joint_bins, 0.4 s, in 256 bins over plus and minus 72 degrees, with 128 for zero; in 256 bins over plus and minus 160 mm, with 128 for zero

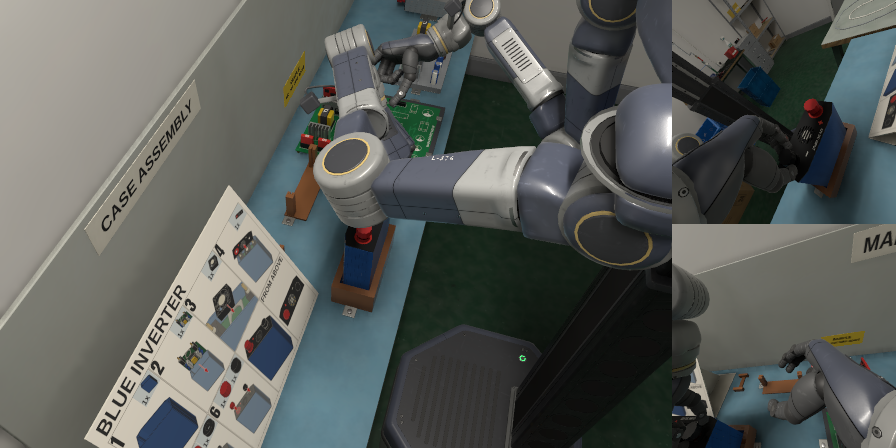R joints 11 -4 29 115 56 -84 1, 410 -232 253, 20 74 -64, 97 -25 0, 50, tips 15 14 124, 24 79 125, 6 80 125, -10 40 66, -21 39 60. L joints -15 68 -81 54 88 -115 -144, 362 -51 202, 0 0 -100, 81 -59 0, 22, tips 16 -29 124, 24 -66 125, 7 -66 125, -10 -43 56, -22 -42 51. Torso joints 687. Base. Camera 253 622 950, 16 -59 -79, -96 -29 2

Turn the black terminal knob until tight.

128 128 128 128 128 128 128 132 128 128 128 128 128 128 128 128 128 128 128 128 128 128 128 127 128 128 128 127 127 126 84 127 131 128 129 125 128 128 126 128 128 129 132 129 130 132 128 128 128 128
